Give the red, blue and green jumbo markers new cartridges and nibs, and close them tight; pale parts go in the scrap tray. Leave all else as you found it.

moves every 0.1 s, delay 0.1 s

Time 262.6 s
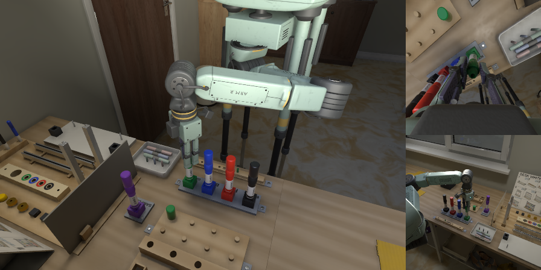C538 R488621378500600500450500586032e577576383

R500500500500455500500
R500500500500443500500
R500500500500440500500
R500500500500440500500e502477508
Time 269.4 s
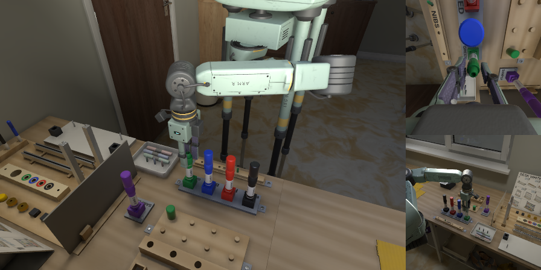C538 R488621378500600500491500400032e578562388

R500500500500440500500e500502499
R501500500500440500500e500498501
R500500500500439500500e500502499
R500500500500440500500e499498501
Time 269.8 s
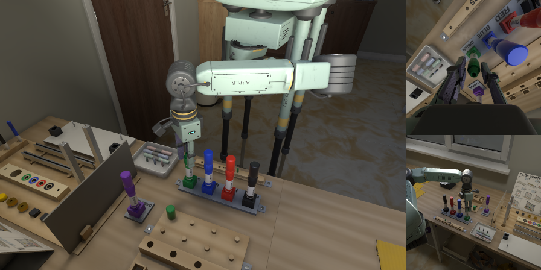C538 R488621378500600500563500422032e578562388

R500500500500440500500e499502499
R500500500500441500500e500500500
R500500500501440500500e499502499
R500500500501441500500e500498501
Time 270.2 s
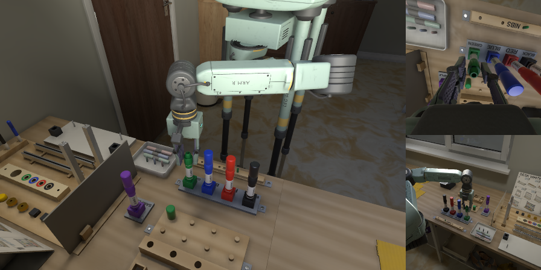C538 R488621378500600500600500499032e578562388

R500500500500440500500e500502499
R500500500500441499500
R500500500500444500468e498487505
R500500500500462500500
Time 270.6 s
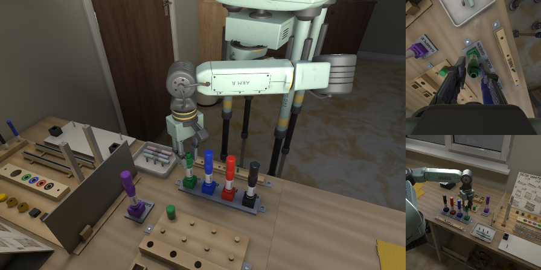C538 R488621377500600500564500577032e578560389

R500500500500483500500
R500500500500495500500
hold
hold
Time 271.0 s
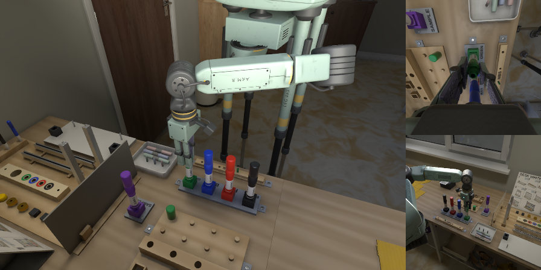C538 R488621378500600500543500590024e578558389

R500500500500524500500
R500500500500547500500
R500500500500556500500
R500500500500555500500
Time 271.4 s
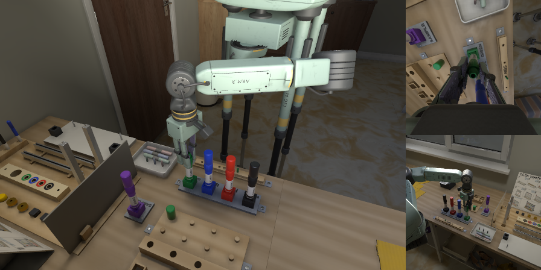C538 R488621378500600500577500563023e578564387

R500500500500556500500
R500500500500556500500e498523492
R500500500500556501500
R499500500500556501500
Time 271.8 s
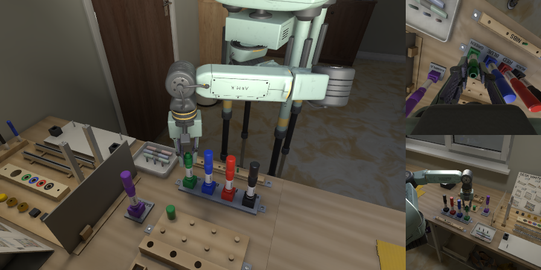C538 R488621378500600500599500486023e577573384

R499500500500556500500e499502499
R499500500500556500500e500499500
R500500500500555501500e501503500
R500500500500556501500e502499501
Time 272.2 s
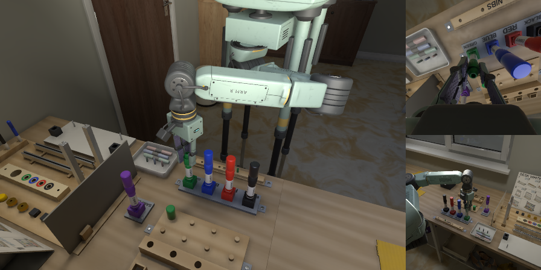C538 R488621378500600500547500412023e577575383

R500500500500548501500
R500500500500542501500
R499500500500538500500e500499500
R499500500500537500500e501489503
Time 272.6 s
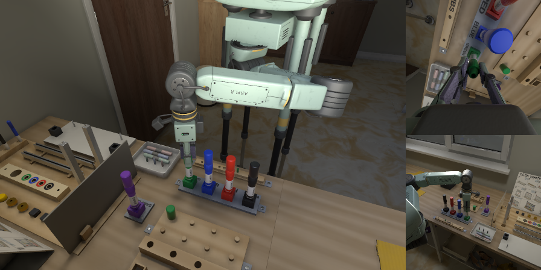C538 R488621377500600500491500400023e577575383

R500500500500537501500
R500500500500537501500
R500500500500536500500e500503499
R500500500500537500500e500493502
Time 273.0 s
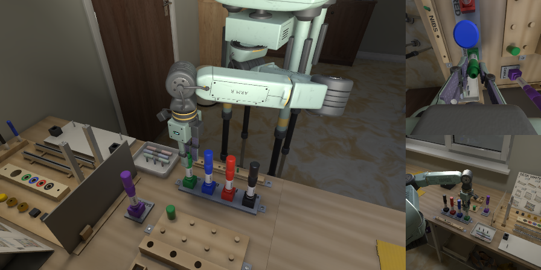C538 R488621377500600500440500420023e577575383

R500499500500537500500
R500499500500535500500
R500499500500528500500
R500500500500497500500
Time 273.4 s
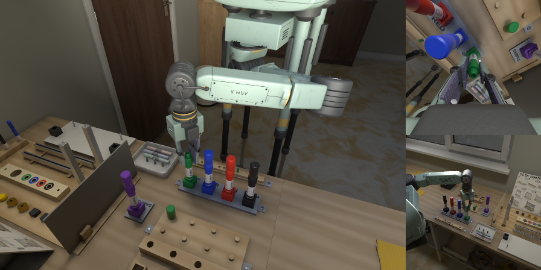C538 R488621378500600500409500459024e577576383

hold
hold
hold
hold
R500500499499516500500e500497501
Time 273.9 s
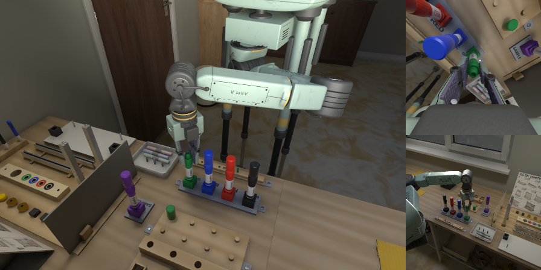C538 R488621378500600500412500453023e577575383

R500500499499531500513e501490503
R500500500499526500500
R501500499499513499500
R500500500500505499500
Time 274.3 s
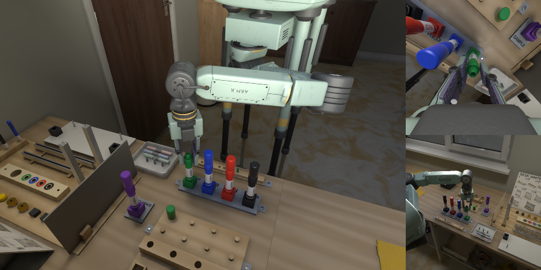C538 R488621377500600500401500483036e577573384

hold
hold
hold
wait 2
R500490500
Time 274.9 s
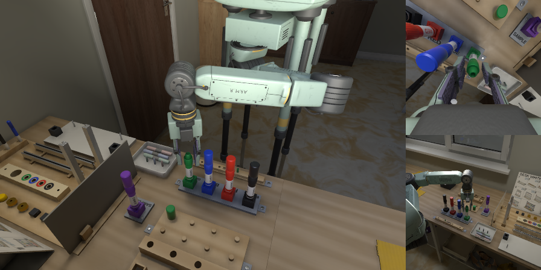C538 R488621378501600500401501484036e577573384

R500480500
R501475501
R503478503500501500482
R512485510500505500500
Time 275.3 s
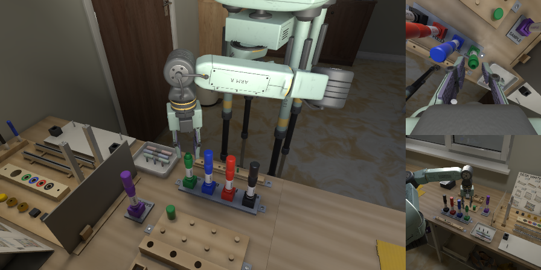C538 R489612378501600500401501485036e577569385

R521494519500510500500e522499511
R531503526500514500500e534495520
R538510528500516500500e540500525
R541515525501516500500e541512525
